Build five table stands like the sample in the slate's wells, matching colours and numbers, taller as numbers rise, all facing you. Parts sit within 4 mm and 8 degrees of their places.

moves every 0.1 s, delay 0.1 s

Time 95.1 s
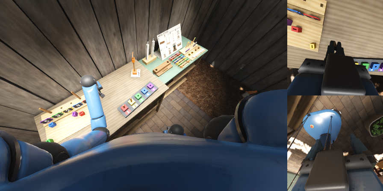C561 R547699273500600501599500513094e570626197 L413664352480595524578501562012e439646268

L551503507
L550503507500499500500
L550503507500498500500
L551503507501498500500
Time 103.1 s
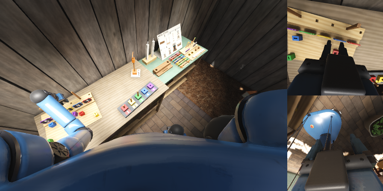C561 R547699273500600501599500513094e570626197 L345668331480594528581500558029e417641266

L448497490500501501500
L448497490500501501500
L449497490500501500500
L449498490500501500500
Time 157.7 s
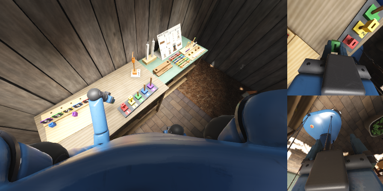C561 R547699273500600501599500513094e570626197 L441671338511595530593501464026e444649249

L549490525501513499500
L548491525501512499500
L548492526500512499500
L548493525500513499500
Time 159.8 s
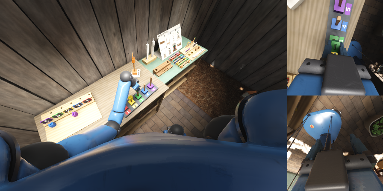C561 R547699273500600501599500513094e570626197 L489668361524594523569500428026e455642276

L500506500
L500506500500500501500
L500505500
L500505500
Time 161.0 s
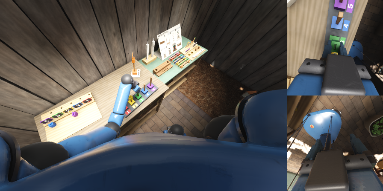C561 R547699273500600501599500513094e570626197 L489676361524594524570501428026e455643274

hold
L500500500500500500511
hold
hold
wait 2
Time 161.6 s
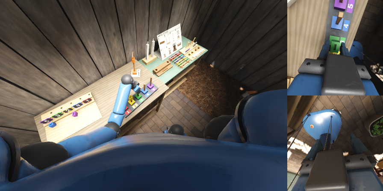C561 R547699273500600501599500513094e570626197 L490676361524594524569501428037e455643274

hold
L500489500
L499479500500500500514
L494479498500499500500
L487485495500497500500
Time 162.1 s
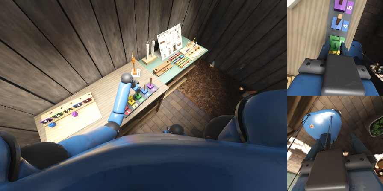C561 R547699273500600501599500513094e570626197 L489671361524594524569501428037e455643275

L474490491500494500500
L461495486500491500500
L453499484500489500500
L449502482500488500500
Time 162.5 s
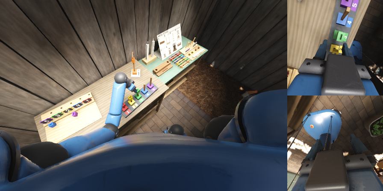C561 R547699273500600501599500513094e569626197 L478666357522594526576501434051e451644271

L448503482500487500500
L449504483500487500500
L449505483500488500500
L449506482499488500500
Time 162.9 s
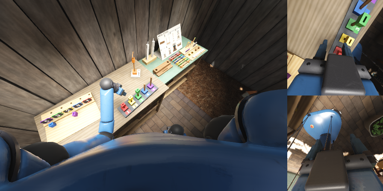C561 R547699273500600501599500513094e570626197 L456667350517594530587500450051e446648261

L449507481499488501500
L449508481500488501500
L449508482500487500500
L449508482500487500500
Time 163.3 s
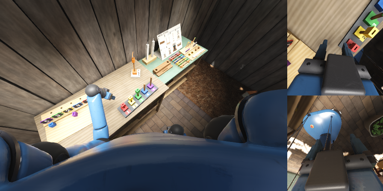C561 R547699273500600501599500513094e570626197 L433670342511594532594500467051e443649253

L449508481500488501500
L449508481500488501500
L449509481500488501500
L449509481500488501500
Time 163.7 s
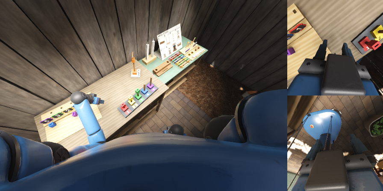C561 R547699273500600501599500513094e570626197 L411674334506594534599499485051e442649249

L449509481500487501500
L449509481500487501500
L449509481500488500500
L449509481499488500500
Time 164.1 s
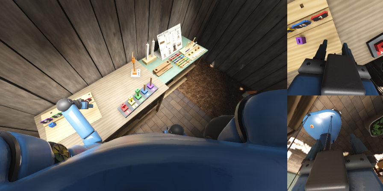C561 R547699273500600501599500513094e570626197 L388678326499594535600500504051e439649249

L448509481499488501500
L448509481500488501500
L448508481500487501500
L449508482500487501500
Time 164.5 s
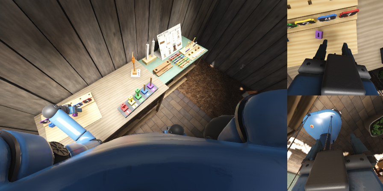C561 R547699273500600501599500513094e570626197 L366682317493594534598499522051e432648252

L449508482500488500500
L448507481500488500500
L448507481499488501500
L449507482499488501500
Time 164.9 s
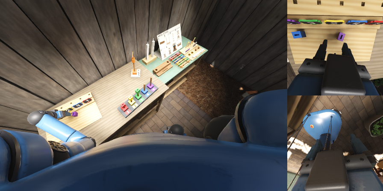C561 R547699273500600501599500513094e570626197 L343685309487594532592499540051e421645254

L449508482500487501500
L451509482500488500500
L457510485500490500500
L465511488500492501500
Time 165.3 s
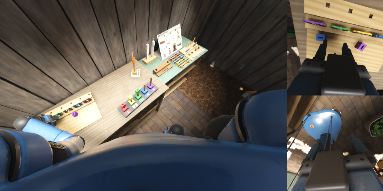C561 R547699273500600501599500513094e570626197 L321689301482594529583499556051e407640256

L477511492500494501500
L488509496
L496505499499499501500
L499501500
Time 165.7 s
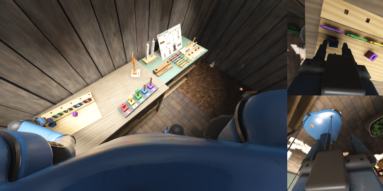C561 R547699273500600501599500513094e570626197 L310694297479594527578499563051e399635257

L500500500500500500500
hold
hold
hold
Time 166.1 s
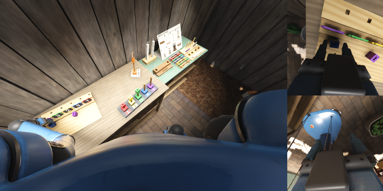C561 R547699273500600501599500513094e570626197 L310695297478594527577500563051e398635257

L500507501500499500500
L500514500
L500516500
L500514500
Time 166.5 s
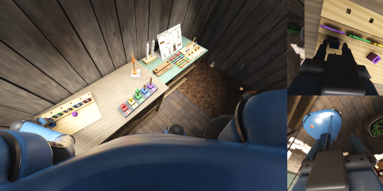C561 R547699273500600501599500513094e570626197 L310698297478594526577500564051e398635257

L500510500
L500506500
hold
L500500500
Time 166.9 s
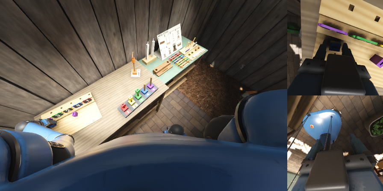C561 R547699273500600501599500513094e570626197 L310703297478594526577500564051e398634257

L500500500500500500473
hold
hold
hold
hold
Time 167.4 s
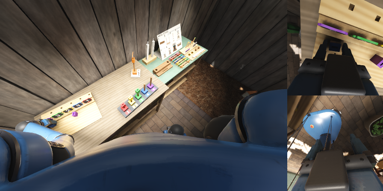C561 R547699273500600501599500513094e570626197 L310703297478594526577500564044e397634257

hold
hold
hold
L502492501
L506485503
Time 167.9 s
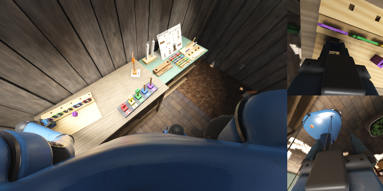C561 R547699273500600501599500513094e570626197 L310703297478594526577500564034e397634257

L517484508
L530485513
L540485519500499500500
L545486522
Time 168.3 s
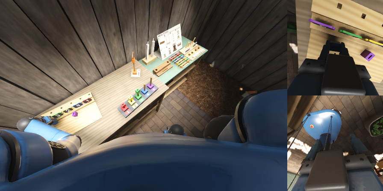C561 R547699273500600501599500513094e570626197 L319695301478594526577500564034e405639257

L548487523
L548488522
L548489522
L548489523501499500500
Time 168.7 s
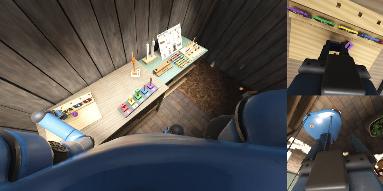C561 R547699273500600501599500513094e570626197 L340690311477594526576500565034e420645256

L549489522
L549489522
L549490522500500499500
L549490522
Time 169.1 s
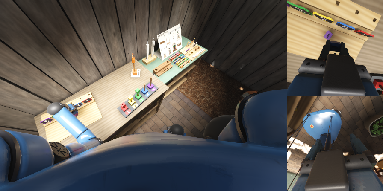C561 R547699273500600501599500513094e570626197 L362685321477594526575500566034e432648253

L549490522
L549491521500499499500
L549491521
L549490521
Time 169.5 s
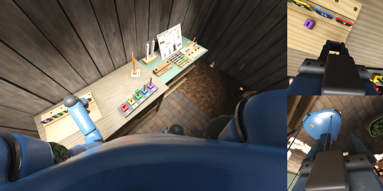C561 R547699273500600501599500513094e570626197 L384680330477594526575500567034e439649251

L550491520
L550491520500500500500
L549491520500499500500
L549491521
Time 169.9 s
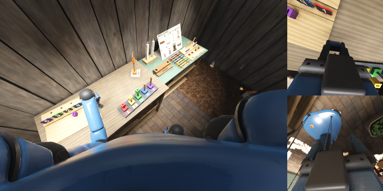C561 R547699273500600501599500513094e570626197 L406676338476594526574501567034e442649251

L550491521
L550491520
L550491520
L550490520500499499500
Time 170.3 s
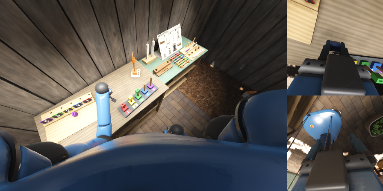C561 R547699273500600501599500513094e570626197 L428672347476594526574500568034e444648257

L549490520
L549490520
L550490521
L550490521
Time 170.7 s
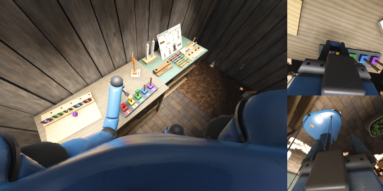C561 R547699273500600501599500513094e570626197 L451668355476594525573500568034e450646268

L549490520
L549490520500499500500
L549490521
L549490521
